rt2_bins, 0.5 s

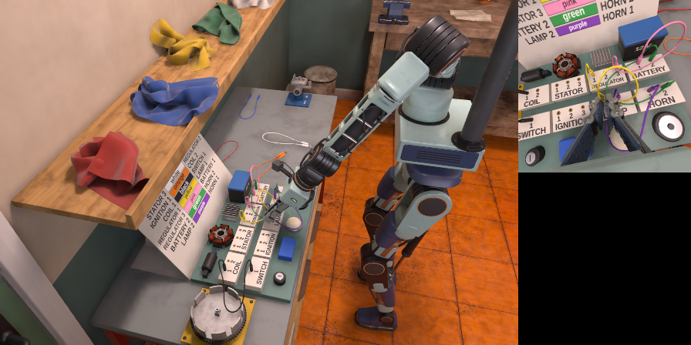R 438 348 866, 52 -1 -86, 0 -100 1, 8. Base. Camera 244 1104 1721, 21 -72 -66, -97 -25 -3

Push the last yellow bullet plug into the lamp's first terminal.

0 128 128 130 128 128 129 215 128 128 128
